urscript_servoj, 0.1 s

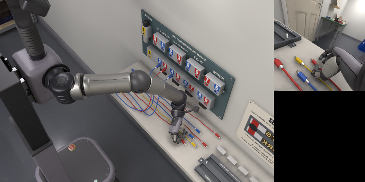R joints 97 34 14 63 111 75 16, 427 -470 11, 10 -52 -85, -98 -19 0, 11, tips 14 23 90, 14 56 92, 6 37 62, -9 34 55. Torso joints 776. Base. Camera -143 -952 1269, 36 52 -77, 80 -60 -4
servoj([1.6997, 0.5979, 0.2512, 1.0992, 1.9418, 1.3033, 0.2707])
rq_move(221)
set_thumb([0.014, 0.023, 0.090])
set_index([0.014, 0.056, 0.092])
set_middle([0.006, 0.037, 0.062])
set_ring([-0.009, 0.034, 0.055])
set_torso([0.776])
set_base([0.000, 0.000, 0.0000])

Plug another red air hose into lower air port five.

servoj([1.6438, 0.5879, 0.2659, 1.0405, 1.9510, 1.2916, 0.2632])
rq_move(222)
